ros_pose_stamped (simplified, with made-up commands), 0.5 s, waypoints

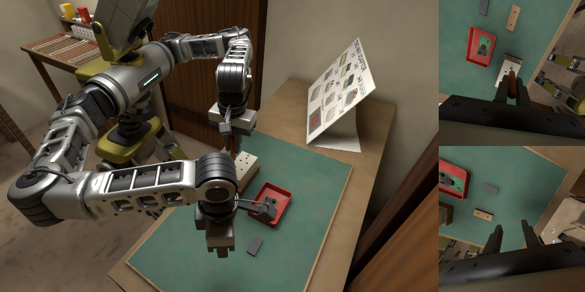R 500 -339 165, 0 0 -100, 43 -90 0, 40. L 427 -96 198, 0 0 -100, -100 3 0, 15. Base. Camera 618 -555 668, -33 65 -68, 91 41 -5
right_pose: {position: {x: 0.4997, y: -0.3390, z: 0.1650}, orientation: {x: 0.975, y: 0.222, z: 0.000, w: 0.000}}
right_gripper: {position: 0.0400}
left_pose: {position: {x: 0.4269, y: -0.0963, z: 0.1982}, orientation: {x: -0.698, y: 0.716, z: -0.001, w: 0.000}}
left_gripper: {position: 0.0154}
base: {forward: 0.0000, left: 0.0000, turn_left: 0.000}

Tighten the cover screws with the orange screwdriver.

right_pose: {position: {x: 0.5004, y: -0.3384, z: 0.1643}, orientation: {x: 0.976, y: 0.219, z: 0.001, w: 0.001}}
left_pose: {position: {x: 0.4270, y: -0.0965, z: 0.1922}, orientation: {x: -0.706, y: 0.709, z: 0.000, w: 0.001}}
left_gripper: {position: 0.0000}
base: {forward: -0.0006, left: 0.0000, turn_left: 0.000}
